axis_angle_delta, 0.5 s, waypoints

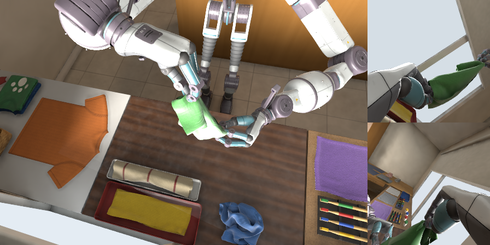R 830 33 1400, 17 43 -89, 24 86 46, 0, tips 18 48 153, 26 62 154, 6 63 153. L 783 100 1128, 24 -97 8, -96 -25 -11, 0, tips 19 -51 153, 31 -61 155, 6 -58 153. Base. Camera 1101 118 1812, -42 -17 -89, -26 96 -7

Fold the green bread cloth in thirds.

right position: -0.4 -1.2 -1.3; rotation: -0.19 -0.33 -0.93 12.0; thumb: 0.7 2.9 -1.2; index: 0.3 -1.8 -0.8; middle: 0.1 -0.6 -0.3
left position: -0.1 6.1 2.9; rotation: 0.93 -0.27 0.26 19.2; gripper: 0.0; thumb: 0.6 -3.0 -1.3; index: -0.3 2.1 -0.9; middle: 0.1 0.7 -0.4
